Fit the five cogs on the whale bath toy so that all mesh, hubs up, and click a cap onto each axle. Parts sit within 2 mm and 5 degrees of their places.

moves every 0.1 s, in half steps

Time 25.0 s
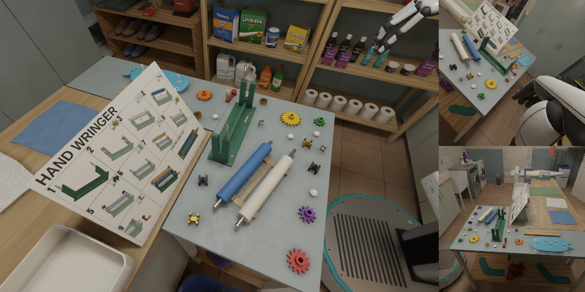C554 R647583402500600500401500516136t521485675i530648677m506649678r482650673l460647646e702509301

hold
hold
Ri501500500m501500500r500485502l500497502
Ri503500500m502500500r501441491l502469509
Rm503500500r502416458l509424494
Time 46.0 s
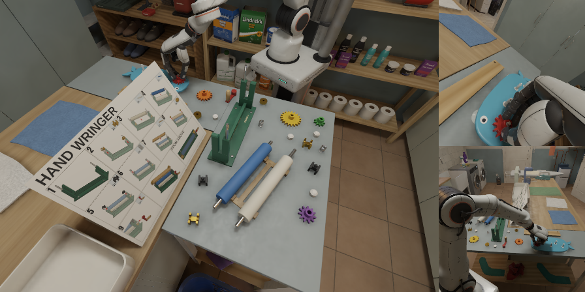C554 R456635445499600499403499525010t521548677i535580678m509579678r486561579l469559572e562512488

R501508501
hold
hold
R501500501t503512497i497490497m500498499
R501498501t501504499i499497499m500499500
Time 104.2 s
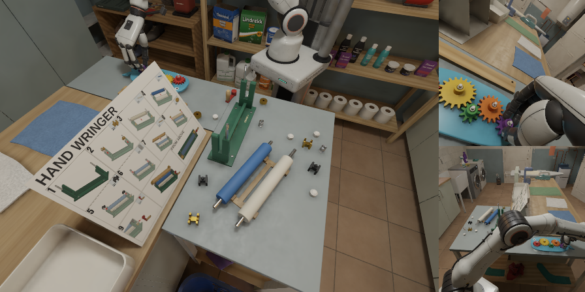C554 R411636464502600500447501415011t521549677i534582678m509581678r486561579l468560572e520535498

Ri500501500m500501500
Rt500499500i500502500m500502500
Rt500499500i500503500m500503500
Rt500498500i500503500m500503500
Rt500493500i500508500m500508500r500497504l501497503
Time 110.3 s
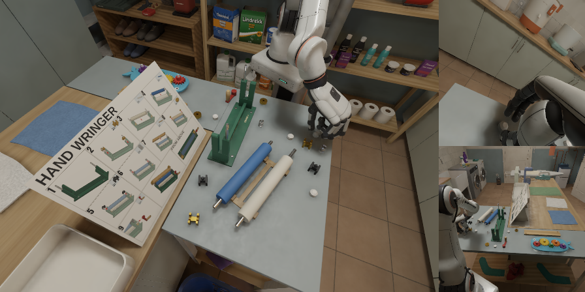C554 R592640370500600500584500446027t521542677i534590678m509590678r486557594l470555584e576516467

R499522504
R500510503
hold
hold
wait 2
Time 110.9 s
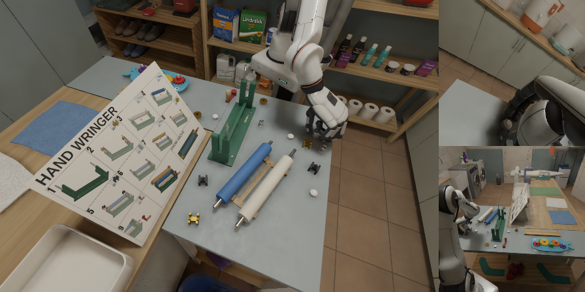C554 R592643370500600500584500446027t521542677i534590678m509590678r486557594l470555584e576517465

hold
R497498503
hold
R497500503
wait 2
Rt500505500i500496500m500496500
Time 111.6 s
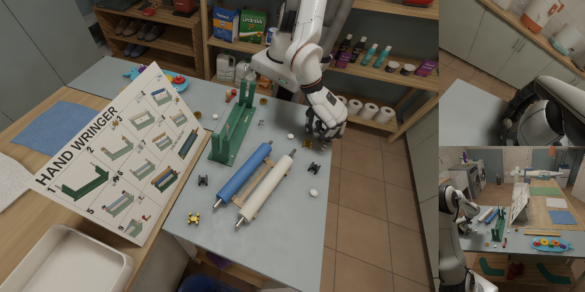C554 R592643370500600500584500446026t521543677i534590678m509590678r486557594l470555584e576516465

R500498503t500506500i500495500m500495500
Ri500495500m500495500
Rt500505500i500495500m500495500
Rt500501500i500498500m500495500
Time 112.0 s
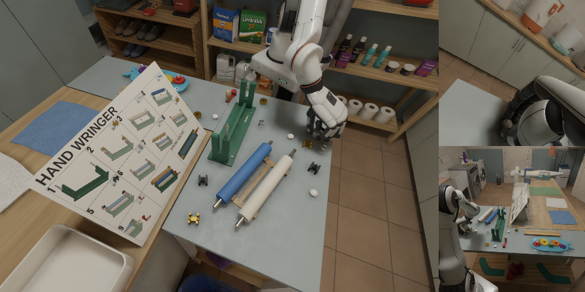C554 R592643371500600500584500446016t521548677i534586678m509585678r486557594l470555584e576516465

Ri500500499m500495500
Rt500502499i500498499m500500499
Rt501510498i499495499m500498499r500500498l500500499
Rt501517495i499492498m500495497r500500496l500500496
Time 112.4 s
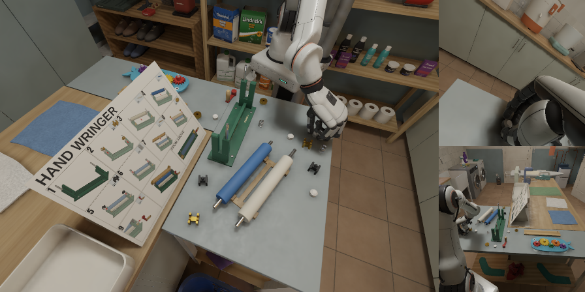C554 R592643371500600500584500446014t521548677i534585678m509583678r486557594l470555584e576516465

Rt501517495i498491498m500493497r500500496l501501496
R499494501r500500496l501501496
R494478503i498491497m499493497r500500496l501501496
R487458504499504501500t502516495m499492497r500500496
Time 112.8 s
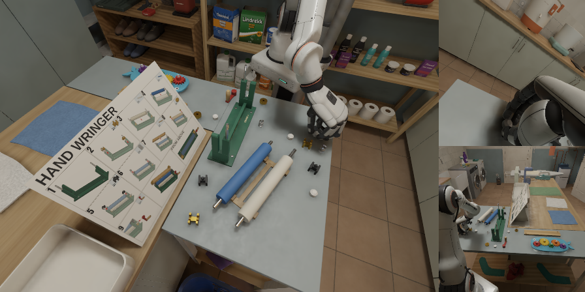C554 R591642371500600500584500446012t521550677i534584678m509582678r486557588l470556579e576516466

R476442507500508500500t503516495i498490497r500501496l500501497
R459432510500512500500t503518495r500501496l500501497
R438428512500516500500t503520493i498489496m500491496r500501496l500501497
R424428515501520501500t503521493i498488496r499501496l500501497
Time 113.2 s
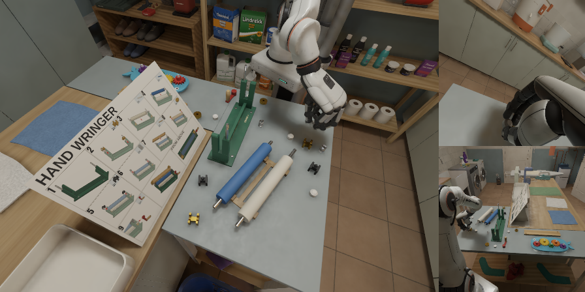C554 R582628372500600499579499439011t521550677i534584678m509582678r486558583l470558575e576513476

R414436516503520500500
R408446519503520500500r499502498l500501498
R401456520501520501500l500501499
R400464522501520501500
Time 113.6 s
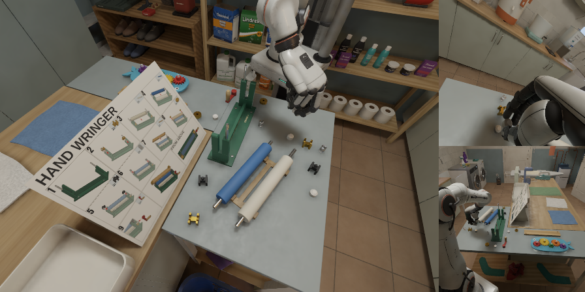C554 R563616376501600499569499427011t521551677i534584678m509582678r486559580l469559573e575511483

R396470526501520501500r500502499
R396474529501520501500
R396480532501520501500
R397484533503518503500
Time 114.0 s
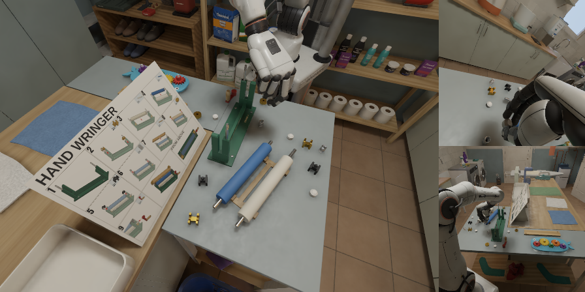C554 R540610381501600499556498417011t521551677i534584678m509582678r486561580l469559572e573511486

R398488537503518503500
R398488543501520501500
R401488552501520501500
R406492556503520503500
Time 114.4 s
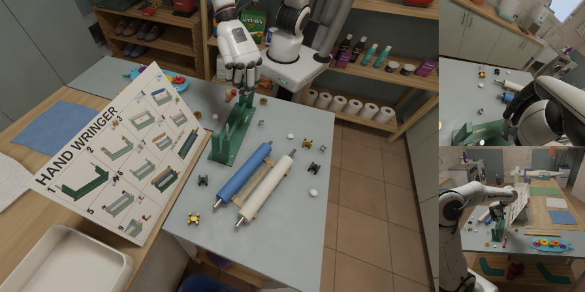C554 R519608390501600499544499410011t521551677i534584678m509582678r486561580l469559572e569511487

R410492560503522503500
R413494566500522503500
R414496570500522503500
R418498571501522501500
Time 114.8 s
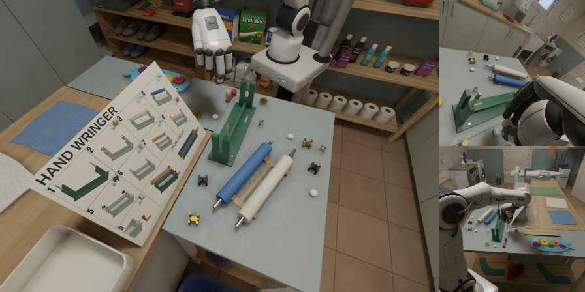C554 R499606404500600499528499404011t521551677i534584678m509582678r486561580l469559572e567511489

R420502576501522501500
R421508577503522503500t504521493
R423512576503522503500
R426518575501522501500
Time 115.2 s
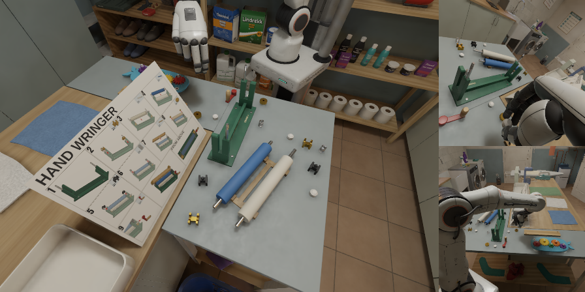C554 R482608420500600499512499401011t521551677i534584678m509582678r486561580l469559572e563512492

R426526575501522501500
R426536573501522501500
R427544568503522503500
R435550563503520503500
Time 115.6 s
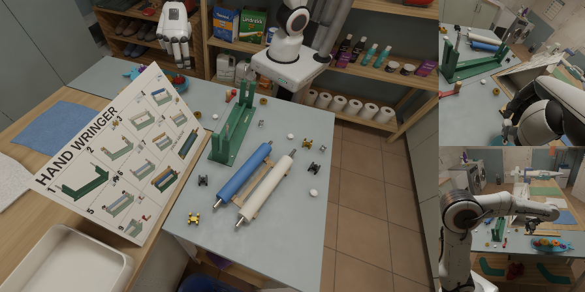C554 R466615436500600499495499400011t521551677i534584678m509582678r486561580l469559572e555514493

R447550551501518501500
R459546538501514501500
R472538526503508503500
R486526514501504504500
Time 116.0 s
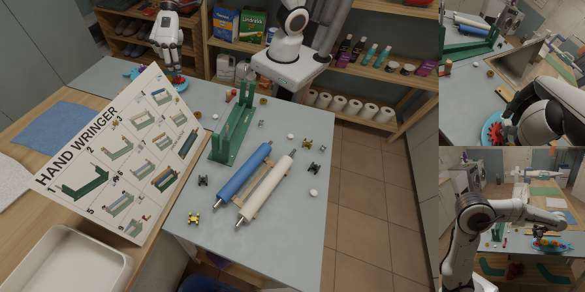C554 R456625444501600500485500401011t521551677i534584678m509582678r486561580l469559572e547516494

R494514506
hold
hold
hold
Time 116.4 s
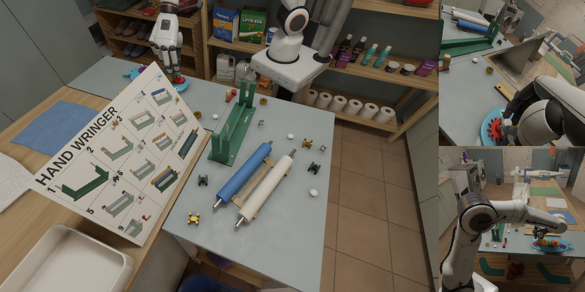C554 R455627445500600500484500401011t521551677i534584678m509582678r486561580l469559572e547517494

hold
hold
R504498499
hold
hold
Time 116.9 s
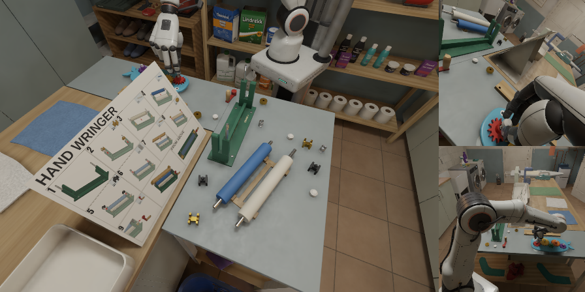C554 R455627445499600500484500401011t521551677i534584678m509582678r486561580l469559572e547517494

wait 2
R501500501
R500504503499500499500
R500508503
R501510501
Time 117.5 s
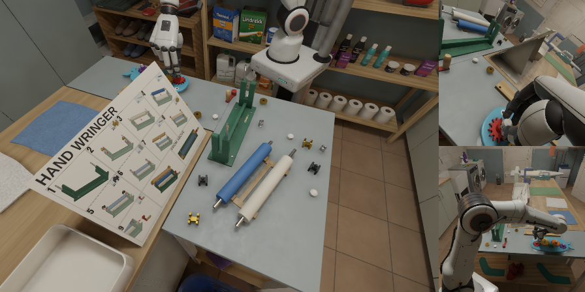C554 R455628445500600499484499401011t521551677i534584678m509582678r486561580l469559572e546517494

R501508501499500499500
R501508501
R501510501
R503512500
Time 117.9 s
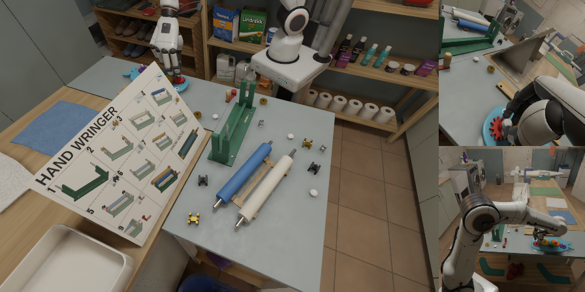C554 R455631445501600499484499401011t521551677i534584678m509582678r486561580l469559572e545518494

R503510500
R503508500t505521493i497487495
R503512500
R503512500
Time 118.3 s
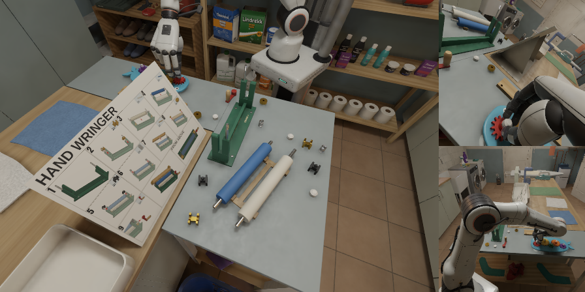C554 R455632445501600499484499401011t521550677i534584678m509581677r486561580l469559572e544518494

R503508500
R503502500
R503496500
R503492500
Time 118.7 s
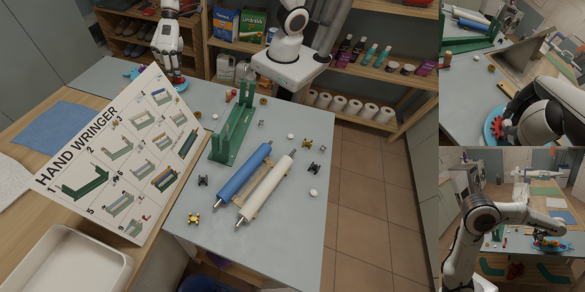C554 R455632445501600499484499401011t521550677i534584678m509581677r486561580l469559572e544518494

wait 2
R503496500t504517495i498490497m499493497
Rt501507498i499496499m500497499
Rt500499500i500501500m500501500
Rt500499500i500501500
R501498501t500499500i500502500m500502500
Rt500498500i500502500m500502500
Rt501495500i500505500m500506500r500499501l500499501
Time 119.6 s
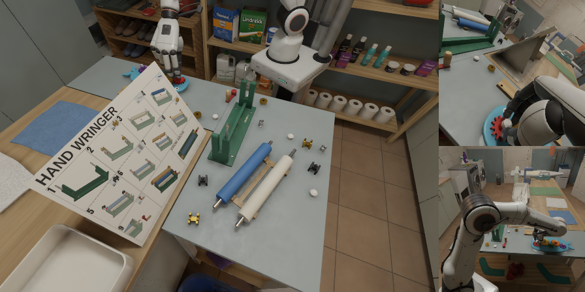C554 R455631445501600499484499401017t521547677i534586678m509584678r486561580l469559572e544518494

Rt501494500i500506500m500508500r500499502l501497504
R503498500t500496500i500504500m500506500r500497509l500498504
R506486497500502500500i500501500r500499507l501498508
R508470491r500499504l501500505
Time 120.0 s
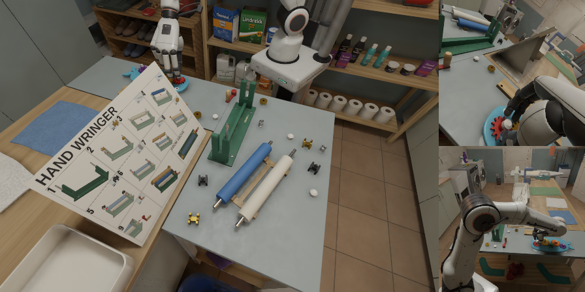C554 R456630445501600499484499401028t521542677i534591678m509591678r486558587l469557577e545517494

R521458479500504500500r500500503l501500503
R532450464500506500500r500500503l500500502
R546448447500508500500r500500503l500500502
R556448432500510500500r500500503l500500502
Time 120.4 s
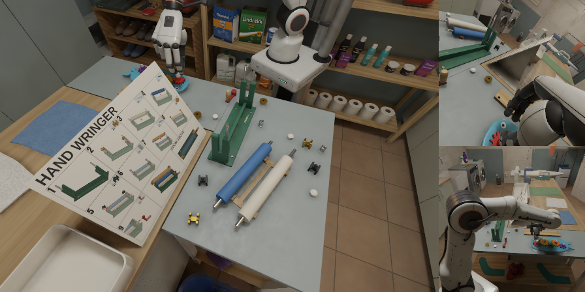C554 R462620437501600499479499402028t521542677i534591678m509591678r486558590l469556582e555514493

R560456425500510500500r500500503l501500502
R563462422500510500500
R566472419500510500500r500499502l501499501
R567480417500510500500l500499501
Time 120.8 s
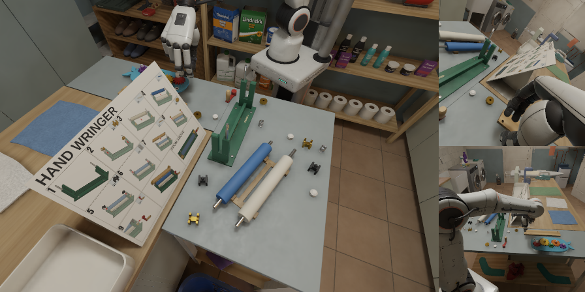C554 R475613420501600500471500404028t521542677i534591678m509591678r486558593l470556584e567511493

R569484419499510499500
R573486423497510500500
R577488427497510500500
R580490430497510500500l501500500
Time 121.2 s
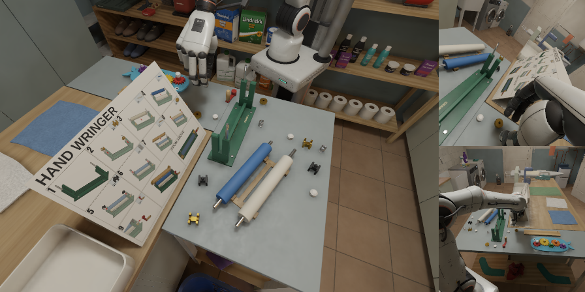C554 R491610403501600500464500407028t521542677i534591678m509591678r486557594l469555584e575510494

R584490434499510499500
R586490439499510499500
R589492444497512500500
R594494447497512500500
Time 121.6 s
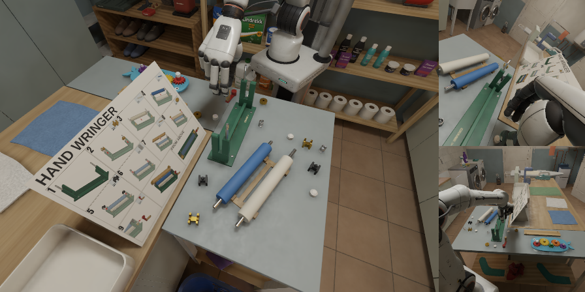C554 R510609389501600500456500410028t521542677i534591678m509591678r486557594l470555584e580509497

R597498450499510499500
R596504454499510499500
R597512458499512499500
R597518464499512499500
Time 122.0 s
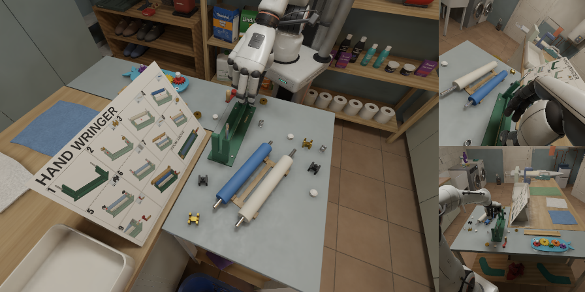C554 R531609378500600500448500414028t521542677i534591678m509591678r486557594l470555584e582509499

R596530468499512499500
R593540471500510497500
R590550474500510497500
R585556477499510499500
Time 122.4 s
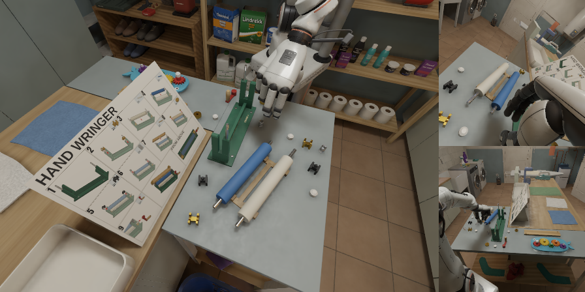C554 R551618372500600500441500419028t521542677i534591678m509591678r486557594l470555584e582509494

R575558484499510499500
R559554488500508497500
R540544494
R524534498499502499500
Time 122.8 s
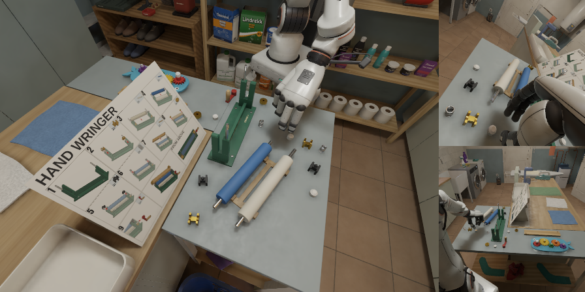C554 R565630368500600501437500422028t521542677i534591678m509591678r486557594l470555584e582510485

R511520500
hold
hold
hold
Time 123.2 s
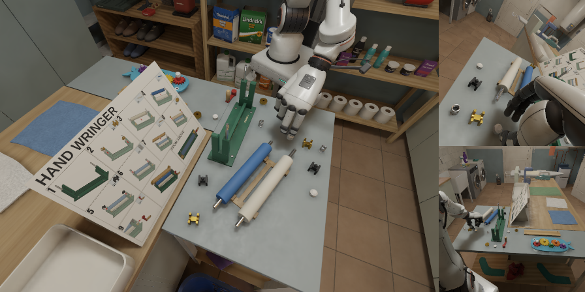C554 R567633368500600500436500423028t521542677i534591678m509591678r486557594l470555584e583511483

hold
hold
R497498503
R496498504
hold
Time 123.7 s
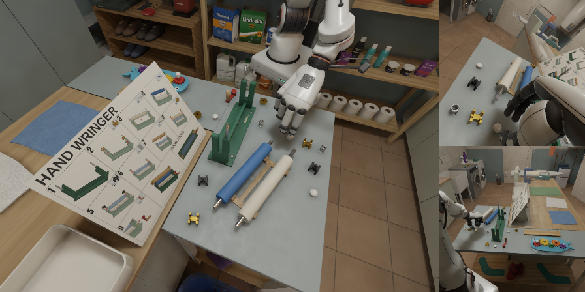C554 R566633369500600500436500423028t521542677i534591678m509591678r486557594l470555584e583511484

hold
R506514500
R508532500
R506542500
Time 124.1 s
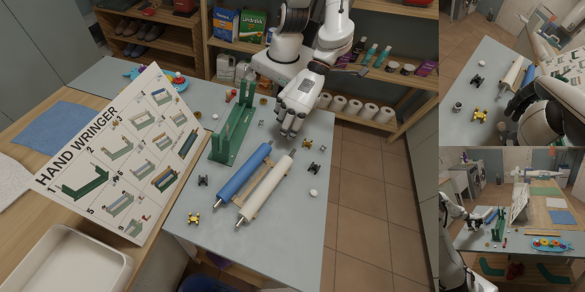C554 R567637368500600500437500423028t521542677i534591678m509591678r486557594l470555584e583511481

R503540500
R501530501
R500520503
hold
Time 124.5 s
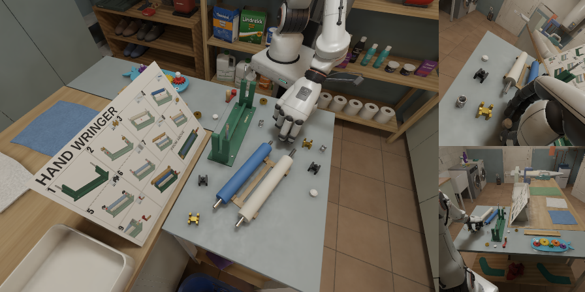C554 R568643368500600500436500423028t521542677i534591678m509591678r486557594l470555584e583512476

hold
R499500501
Rt500501499
Rt500504499i500497500m500497500
Rt500506500i500494500m500495500
Rt500504500
Rt500504500i500494500m500495500
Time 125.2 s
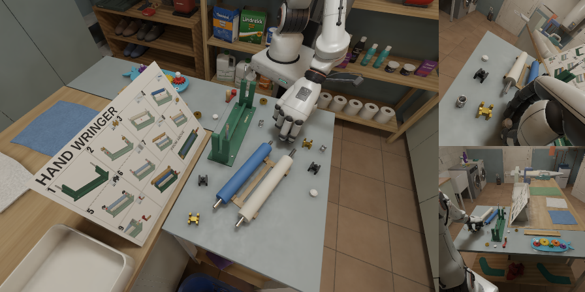C554 R568643368500600500436500423019t521546677i534586678m509587678r486557594l470555584e583512476

Rt500505500i500494500m500495500
Ri500494500m500495500
Rt500499500i499499500m500495500
Rt501505498i499496498m500498499
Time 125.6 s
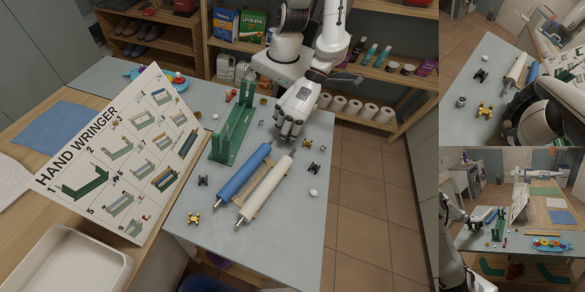C554 R568643368500600500436500423014t521547677i534582679m509582678r486557594l470555584e583512476

Rt501514496i498493497m500496497r500501497l500501497
Rt502522493i498489496m499493496r500500496l501500496
R499496501t502524492i498489496m499492496r500500496l501501496
R497482503t503522493r500500496l501501496
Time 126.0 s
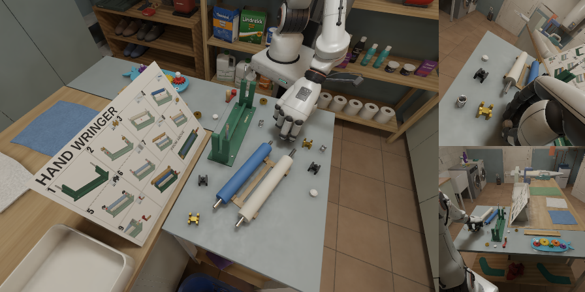C554 R568643368500600500436500423011t520549676i534582678m509582677r486557590l470556581e583512476

R493464504500502500500i498488496m500491496r500500496
R482446510500506500500r500500496l500501497
R466438514500508500500r500501496l500501497
R446432523500514500500
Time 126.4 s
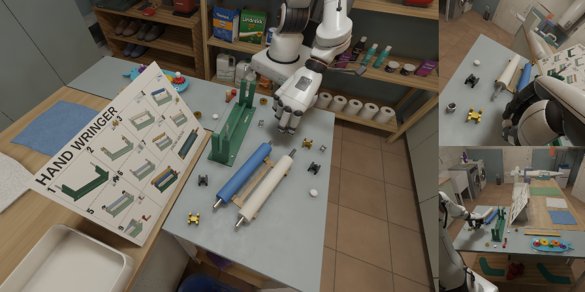C554 R564633370500600500434500425010t520550676i535582678m509581677r486557586l470557577e582511484

R428432530500520500500r499501496l500501497
R417438536500522500500t503518494m499493497r499501496l500501497
R411446539501524501500t504520494i496487496m499492497l500501497
R408456539501524501500r500502498l500501498
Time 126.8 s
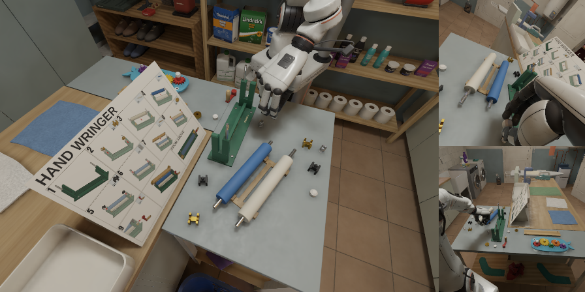C554 R547620377500600499423500437010t520550676i535582678m508581677r486559581l469559573e582509494

R404460540501526501500r500502498
R403466542501526501500i497486495
R403468542501526501500
R403474545503526503500
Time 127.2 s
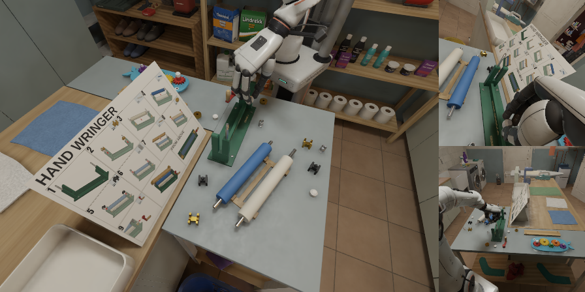C554 R526612385501600499412501453010t521550676i534583679m508581677r486560580l469560572e582509497

R403478545503526503500
R403484547501524501500
R403488550500524503500
R404490554501524504500
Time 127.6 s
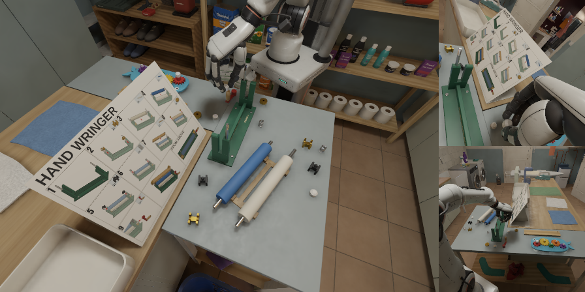C554 R505609395502600499405501469010t521550676i534582679m508580677r486560580l469560572e581509496

R404492557501522504500
R407494560500522503500
R410498563501524501500
R411506564503526503500
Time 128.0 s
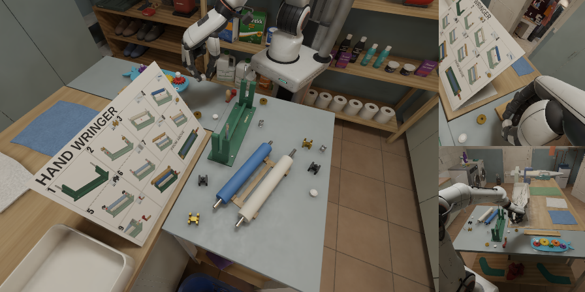C554 R485607408502600499401502486010t521550676i534582679m508581677r486560580l469560572e578509494

R414516567501526504500
R416524568501524504500
R416528568503524503500
R418532566503526503500
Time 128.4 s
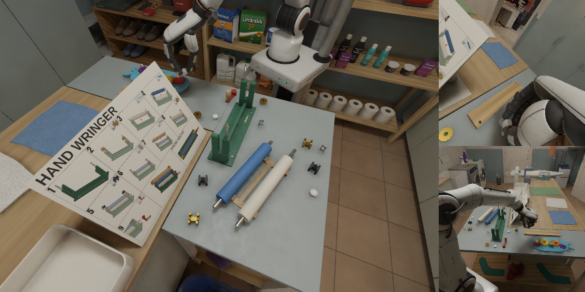C554 R466612422501600500400501504010t521550676i534582679m508581677r486560579l469560572e571510490

R420534567501526504500
R423538567500524503500
R424540566500524503500
R433540557501522504500
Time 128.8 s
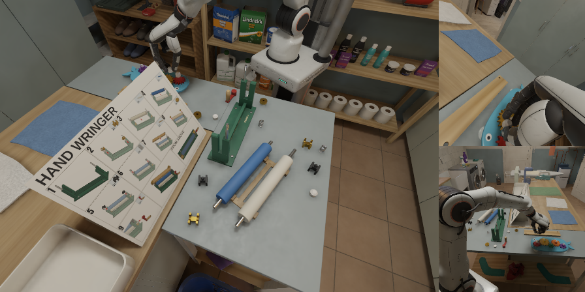C554 R449620436502600499403502522010t521550676i534582679m508581677r486560579l469560572e561513486

R444536548501518504500
R462530536503512503500
R475524523503508503500
R489514511
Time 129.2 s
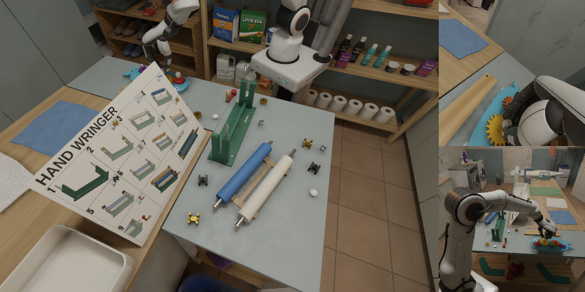C554 R440627444501600500405501532010t521550676i534582679m508581677r486560579l469560572e553516484

R497504503500502503500
hold
hold
hold
